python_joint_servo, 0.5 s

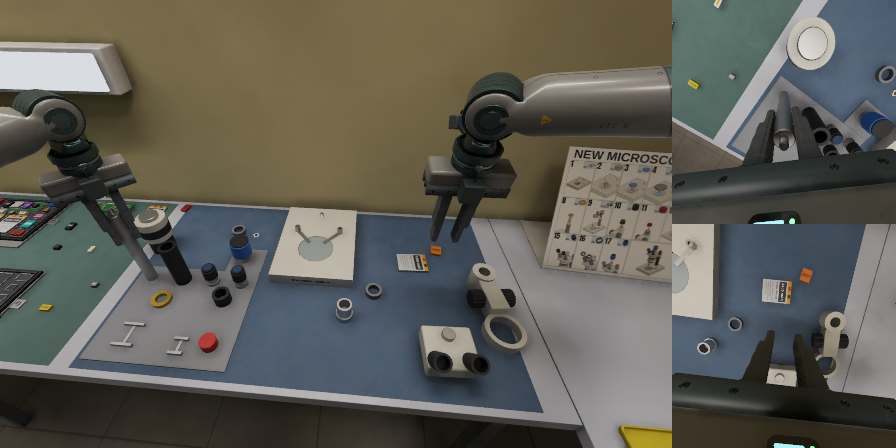R joints 113 36 -109 111 -81 78 -109, 587 -168 181, 11 -1 -99, 0 -100 1, 30. L joints 90 69 -84 98 91 -96 73, 565 501 142, 0 0 -100, 71 -71 0, 25. Torso joints 601. Base. Camera 139 9 580, 75 7 -66, 9 -100 0
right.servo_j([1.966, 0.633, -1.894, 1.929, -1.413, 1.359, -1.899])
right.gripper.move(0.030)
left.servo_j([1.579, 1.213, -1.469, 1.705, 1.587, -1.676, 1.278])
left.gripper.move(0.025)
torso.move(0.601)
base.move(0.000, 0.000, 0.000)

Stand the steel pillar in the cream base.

right.servo_j([1.841, 0.298, -1.903, 1.601, -1.554, 1.250, -1.844])
left.servo_j([1.580, 1.213, -1.471, 1.705, 1.587, -1.676, 1.278])
left.gripper.move(0.000)
